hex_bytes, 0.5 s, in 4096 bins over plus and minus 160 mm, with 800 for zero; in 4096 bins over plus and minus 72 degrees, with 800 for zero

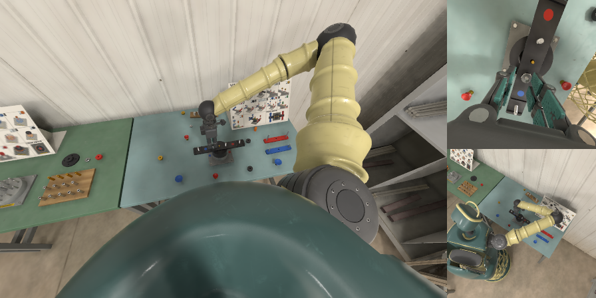R -66 674 487, 0 100 0, 21 0 -98, 33. Base. Head -33 57. Camera 803, 0 84 55, 100 0 0

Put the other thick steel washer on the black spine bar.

5A42938158007FC800A9D800800800800800
